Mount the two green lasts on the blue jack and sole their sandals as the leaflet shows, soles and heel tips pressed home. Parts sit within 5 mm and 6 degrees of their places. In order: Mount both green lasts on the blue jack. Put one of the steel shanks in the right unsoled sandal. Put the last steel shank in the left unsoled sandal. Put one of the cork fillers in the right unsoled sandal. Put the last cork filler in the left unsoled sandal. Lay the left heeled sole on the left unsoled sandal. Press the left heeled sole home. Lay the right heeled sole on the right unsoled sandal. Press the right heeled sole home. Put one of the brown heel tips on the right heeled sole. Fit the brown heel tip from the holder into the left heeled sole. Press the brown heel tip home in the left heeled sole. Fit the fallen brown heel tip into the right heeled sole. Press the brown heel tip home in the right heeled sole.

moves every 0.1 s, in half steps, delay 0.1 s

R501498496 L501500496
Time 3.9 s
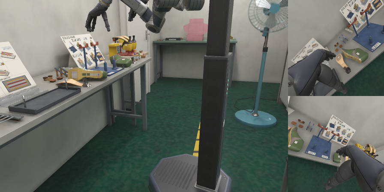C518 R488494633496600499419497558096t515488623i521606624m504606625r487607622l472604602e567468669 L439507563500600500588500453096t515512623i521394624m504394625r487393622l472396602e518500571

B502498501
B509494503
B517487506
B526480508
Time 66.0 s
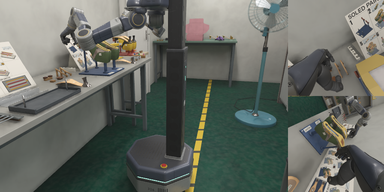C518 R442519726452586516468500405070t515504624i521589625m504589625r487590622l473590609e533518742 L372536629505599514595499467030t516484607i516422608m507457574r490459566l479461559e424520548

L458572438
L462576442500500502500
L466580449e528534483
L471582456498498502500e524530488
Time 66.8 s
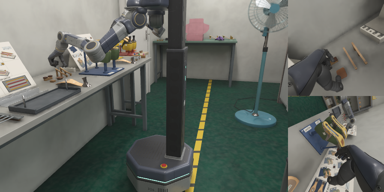C518 R442519726452586516468500405070t515504624i521589625m504589625r487590622l473590609e533518742 L357568608505599513595499468030t516484607i516422608m507457574r490459566l479461559e436535539

L499530494
L502510498
hold
hold
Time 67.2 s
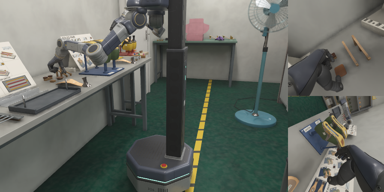C518 R442519726452586516468500405070t515504624i521589625m504589625r487590622l473590609e533518742 L356578606505599513595500468030t516484607i516422608m507457574r490459566l479461559e438538540

hold
hold
L502498500
hold
L502498500
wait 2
L502510498
L502524498
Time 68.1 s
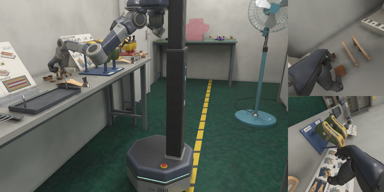C518 R442519726452586516468500405070t515504624i521589625m504589625r487590622l473590609e533518742 L356578606505599513595500468030t516484607i516422608m507457574r490459566l479461559e438538540

L504528501
L504522501
L502520498
L502518498
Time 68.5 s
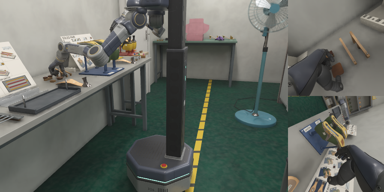C518 R442519726452586516468500405070t515504624i521589625m504589625r487590622l473590609e533518742 L356584606505599513595500468030t516484607i516422608m507457574r490459566l479461559e439540541

L502510498
hold
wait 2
Lt500495500i500505500
hold
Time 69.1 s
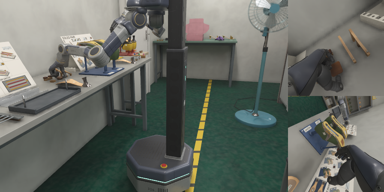C518 R442519726452586516468500405070t515504624i521589625m504589625r487590622l473590609e533518742 L356586606505599513595500468030t516484607i516422608m507457574r490459566l479461559e440541541

Li501505500
Lt501497499i501505500
Li501505500
Lt500501499i500501499m500500499
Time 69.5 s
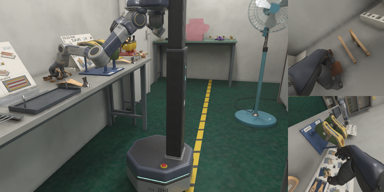C518 R442519726452586516468500405070t515504624i521589625m504589625r487590622l473590609e533518742 L356586606505599513595500468022t516479607i517428608m507457574r490459566l479461559e440541541

Lt500498499i500503498m500500497r500500497l500500498
hold
Lt500496499m500500497r500500497l500500497
Lm500500497r500500497
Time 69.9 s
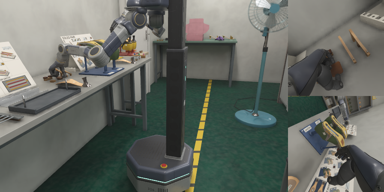C518 R442519726452586516468500405070t515504624i521589625m504589625r487590622l473590609e533518742 L356586606505599513595500468022t517480606i517428607m507457572r490459564l479461558e440541541

L500500500m500500497l501499498
Li501504499m500500497r500500497l501499498
hold
L502492498t499498499m500500497r499499497l500500498
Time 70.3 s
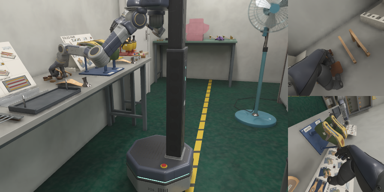C518 R442519726452586516468500405070t515504624i521589625m504589625r487590622l473590609e533518742 L356586606505599513595500468022t517479606i517428607m507457568r490459561l479460555e439541542

L502478498
L504456501
L509436506m500499499r500499499l500499499e483474491
L516422513e479468490
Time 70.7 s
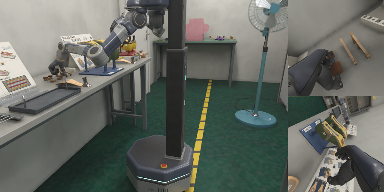C518 R442519726452586516468500405070t515504624i521589625m504589625r487590622l473590609e533518742 L356581606505599513595500468022t516479606i517428607m507457565r490459558l479460553e439540541

L521412518e478466496
L526406523e476464500
L531404530e471462505
L538406535e470460511
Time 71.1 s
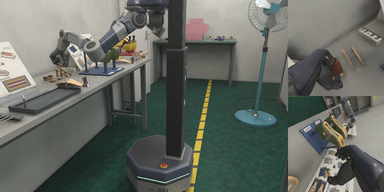C518 R442519726452586516468500405070t515504624i521589625m504589625r487590622l473590609e533517742 L360562610504599513595500468022t516479606i517428607m507456565r490458557l478459552e434533539

L542406540498500500500e469458515
L547412545e468456521
L552418548e467456527
L556424553e468458533
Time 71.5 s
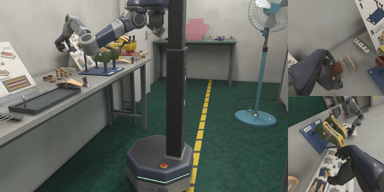C518 R442519726452586516468500405070t515504624i521589625m504589625r487590622l473590609e533518742 L369543619504599512595500469022t516479606i517428607m507456565r490458557l478459552e428524542

L559430557e468458541
L564442560500500500500e471462546
L568454563e474466552
L568470563e478472553
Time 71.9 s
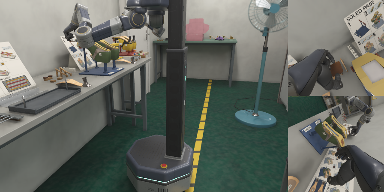C518 R442519726452586516468500405070t515504624i521589625m504589625r487590622l473590609e533518742 L381528632504599512595500469022t516479606i517428607m507456565r490458557l478459552e421515550

L566484563
L556500553
L542514538
L527516521
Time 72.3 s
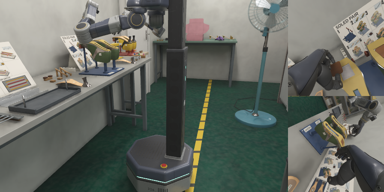C518 R442519726452586516468500405070t515504624i521589625m504589625r487590622l473590609e533518743 L395524645504599511595500469022t516479606i517428607m507456565r490458557l478459552e418511561

L511510506500500500500
hold
hold
hold
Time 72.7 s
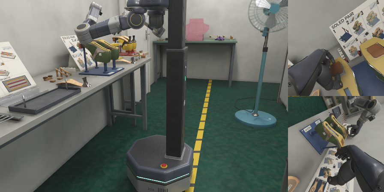C518 R442519726452586516468500405070t515504624i521589625m504589625r487590622l473590609e533518743 L398526648504599511595500469022t516479606i517428607m507456565r490458557l478459552e417512564

L502498498
L502500498
L503506496502496498500
L505514495504492499500
L503518494504494499500
L503516496
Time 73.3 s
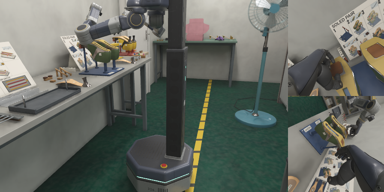C518 R442519726452586516468500405070t515504624i521589625m504589625r487590622l473590609e533518742 L399528648504599513596500471022t516479606i517428607m507456565r490458557l478459552e418514564

hold
L500502498
hold
hold
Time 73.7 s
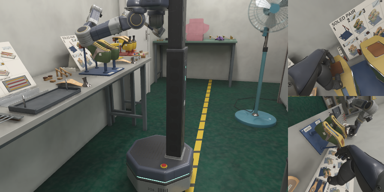C518 R442519726452586516468500405070t515504624i521589625m504589625r487590622l473590609e533518742 L399530648505599514596499472022t516479606i517428607m507456565r490458557l478459552e418515563

L503498496
Lt501498500
Ri500501500m500501500
Rt500496501i501505501m500503500r500493499l500501500
Rt500490500i502511500m500509500r500471490l502483502 Lt500496499i500505499
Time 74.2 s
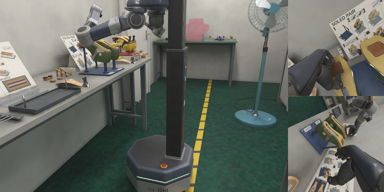C518 R442519726452586516468500405071t515504624i521590625m504590625r487590622l473590609e533518742 L399530648505599514596499472022t517479607i517428607m507456565r490458557l478459552e418515563

Rt500487499i502511499m501513500r502454467l506456489
Rt500489498i502510498m502513500r503462453l506450464
Rt500493499r502484461l502472452
Rr501497479l500494467
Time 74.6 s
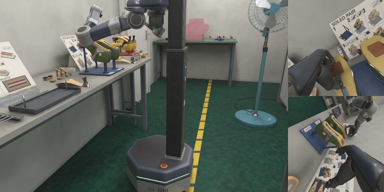C518 R442519726452586516468500405096t515490623i524604625m506604626r490541580l479538584e533518742 L399530648505599514596499472022t517479607i517428608m507456565r490458557l478459552e418515563

Ri500501500l500503486
Rr500499497
Rr500500498l501500498
R510506502498506498500t500508501i500487501m500492499l500500498 Lt500498499i501503499
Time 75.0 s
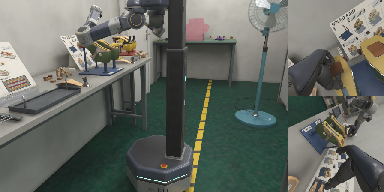C518 R442519726452586516468500405096t515488623i524606624m506606626r490540567l479539561e533518742 L399530648505599514596499472022t517479607i517428608m507456565r490458557l478459552e418515563

R523518508495518495500t500512501i500485501m500489499l500500499 L500500498t500499500i500501500
R528524513493528493500t500513501i500488500m500488500 Lt500502500i500498500
R528524513493530493500t500512500i500489500m500487501 L502500498t499503500i499497500
R525522511491528492500t500512500i500488500m500487500e532508490 L501492492500504502500t499505501i499494500m500500501r500500501l500500501
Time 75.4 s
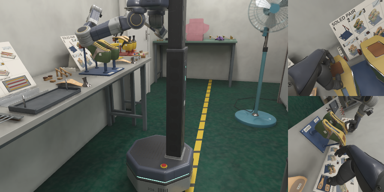C518 R446524728459589519454498411076t515501624i524590625m506593625r490540566l478539560e538520741 L399530648505599514596499472024t517480607i517427608m507456565r490458557l478459552e418515563

R523522510491528492500t500512500i500488500m500488500 L501478484499510506500t499503500m500501505r500502503
R523520510493530493500t500512500i500490500m500488500 L501470472497518508500m500500506r500503504l501503503
R523520508492530490500t500510500i500495500m500495500 L502476464494524511500m500500506r500503504l501502504e504488456
R523520510492528490500t500502500i500497500m500495500 L501482460494530513500m500500504r500500502l500501502
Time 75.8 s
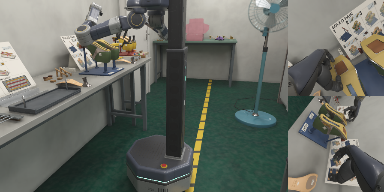C518 R452529731469592522435496424045t515516624i524575625m506577625r490540566l478539560e545523738 L399526644501599512593503463029t516484607i516422608m507456570r490460561l479461555e419514560

R523522510493528493500t500502500m500497500 L501488460494534513500m500500503r500500502l500500502
R521522510493530493500t501501500i500498500m500498500r500500499 L501492460494534513500r500500502l500500502
R521522510491530492500t501508499i499495499m500496499r500500498l501501498 L501494460493532515500r500500502l501501502
R521524510491528492500t500503500i500498500m500498500r500500499l501500500 L501492462493532515500l500500502
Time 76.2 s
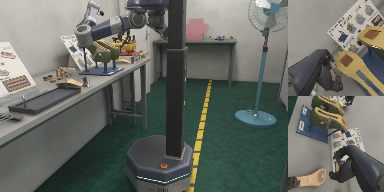C518 R456534734479595522420496440039t515519624i524573625m506574625r490540566l478539560e550525735 L398524636493600507580510441030t516484607i516422608m507456574r490461564l479461558e421514549

R521524510494528491500t500499500i500501500m500500501r500500501e520502489 L501492462493534515500r500499501
R521524510494528491500t500497500m500502500r500500501l500500501e518498491 L501494460491534515500r500499501
R521524510491528492500i500502500m500501500 L501496460492534513500r500499501
R521524510491530492500 L503496460494534513500
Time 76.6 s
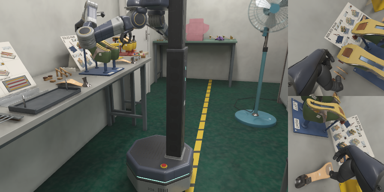C518 R461540737490598519409499459037t515520624i524573625m506573625r490540566l479539560e555526732 L398522627483599504561514422030t516484607i516422608m507456574r490460565l478461559e426516539

R518524511493530493500 L501494460493534515500
R518526511494528491500 L501496460493534515500
R519528509492528490500 L501496460491534515500e526508466
R517528509491530492500 L501496460491534515500e526504468
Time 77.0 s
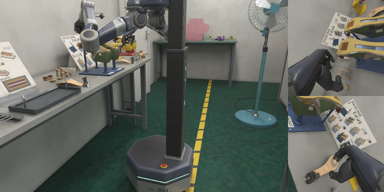C518 R465546739500599514402503480038t515520624i524573625m506573625r490540566l479539560e558529730 L398522619474596505538515409030t516484607i516422608m507456574r490460566l478461559e432520531

R517528509493530493500 L501496460493534515500
R517528509493528493500 L501496460494532513500
R515528509493528493500 L501498460492532513500
R513530508494528491500e503502496 L501496460491534515500
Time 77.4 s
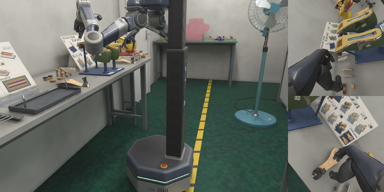C518 R469552741508599507400508502038t515520624i524573625m506573625r490540566l479539560e560531727 L397521611465593507512512402030t516484607i516422608m507456574r490460566l478461559e438522525

R513532508492528490500e502502498 L501496460491534515500
R511532506491528492500 L502498458493534515500
R511534506493526493500 L502498458493534515500
R509536506495522493500 L500496455492532513500
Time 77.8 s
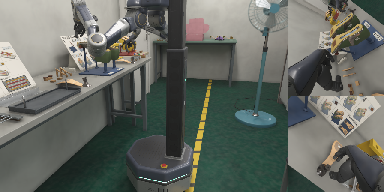C518 R471560743515599498404515522038t515520624i524573625m506573625r490540566l479539560e560533726 L397520602457589512486507401030t516484607i516422608m507456574r490460566l478461559e443524522

R506536503497516495500 L499496449492528511500
R504528501498508498500 L499498459494520509500
R504512501500504500500 L502498480
hold
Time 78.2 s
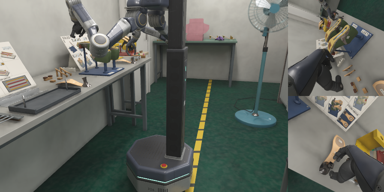C518 R472566743518598494407519531038t515520624i524573625m506573625r490540566l479539560e560536724 L396519593453586516468500405030t516484607i516422608m507456574r490460566l478461559e446525519

L502498500500500500500
R500500498
hold
R500506500 L502500498
R500516500
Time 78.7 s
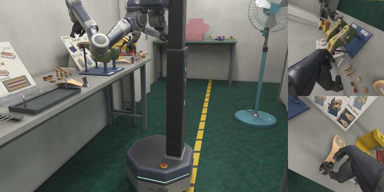C518 R472567743517598494407518532038t515520624i524573625m506573625r490540566l479539560e560536723 L396519593453587516468500405030t516484607i516422608m507456574r490460566l478461559e446525519

R500524500
R502524500
R502522500
R502520500e503502496
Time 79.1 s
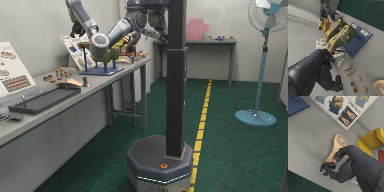C518 R472571743517598494407518532038t515520624i524573625m506573625r490540566l479539560e560539721 L396519593453587516468500405030t516484607i516422608m507456574r490460566l478461559e446525519

R502514498e502500498
hold
hold
hold
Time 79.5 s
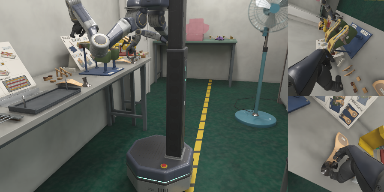C518 R472574743517598494407518532038t515520624i524573625m506573625r490540566l479539560e561539720 L396519593453587516468500405030t516484607i516422608m507456574r490460566l478461559e446525519

Rt500505500i500495500m500495500
hold
Ri500495500m500495500
Rt500503500i500495500m500495500
Rt500503500i500495500m500495500
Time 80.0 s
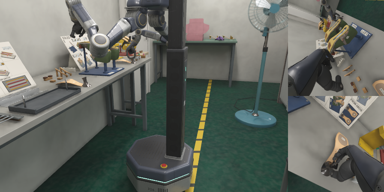C518 R472574743517598494407518532028t515525624i524568625m506568625r490540566l479539560e561539720 L396519593453587516468500405030t516484607i516422608m507456574r490460566l478461559e446525519

Rt500503500i500495500m500495500
Rt500503500i500495500m500495500
Rt500504500i500495500m500495500
Rt500499500i500499500m500494500
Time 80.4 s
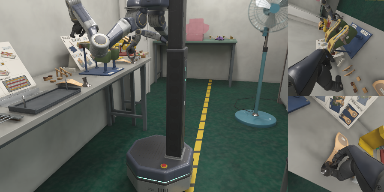C518 R472574743517598494407518532019t515528624i524562626m506562626r490540566l479539560e561539720 L396519593453587516468500405030t516484607i516422608m507456574r490460566l478461559e446525519

Rt500506498i499497499m500497498r500500499l500500499
Rt501515496i499494498m500495497r500500497l500500497
Rt501519494i499493497m499494496
Rt501513497i499494498m499495498r500500497l501501497
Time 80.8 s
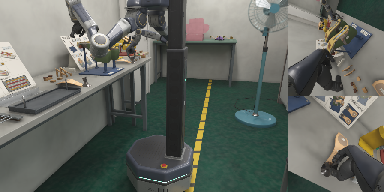C518 R472574743517598494407518532017t515529624i524561625m506560625r490540564l479539558e561539720 L396519593453587516468500405030t516484607i516422608m507456574r490460566l478461559e446525519

Rt501513497i499493498m500493498r500500497
Rm500493497r500500497l501501498
Rr500500497l500500498
hold
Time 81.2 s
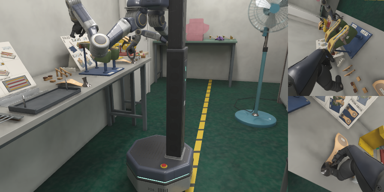C518 R472574743517598494407518532016t515529624i524560625m506560625r490540561l479540555e561539720 L396519593453587516468500405030t516484607i516422608m507456574r490460566l478461559e446525519

R502492500r500501497l500500498
R502478500
R501460496
R498444489r499501499l500501498
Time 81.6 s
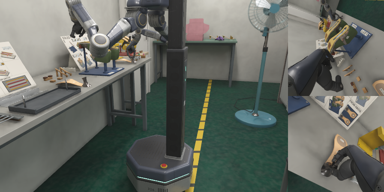C518 R472571744517598494407518532015t515530624i524560625m506560625r490541558l479540553e560538721 L396519593453587516468500405030t516484607i516422608m507456574r490460566l478461559e446525519

R495430481502500502500
R493420472501500504500t501515496i499492497m500493497r500501499e491468529
R491416462501498506500t501516495i498491497m500492497r500501499e488464530
R486416453501498506500t501518494i498490497m499491496l500501500e482464533
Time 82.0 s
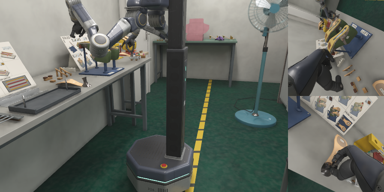C518 R470556739515599495407516532015t515530624i524560625m506560625r490542556l478541551e559533726 L396519593453587516468500405030t516484607i516422608m507456574r490460566l478461559e446525519

R484420444501500506500t502518494r500501499e471462535
R481422438501500506500e465460538
R480428431501500506500i499490496e454456540
R477434427501500506500e446454541
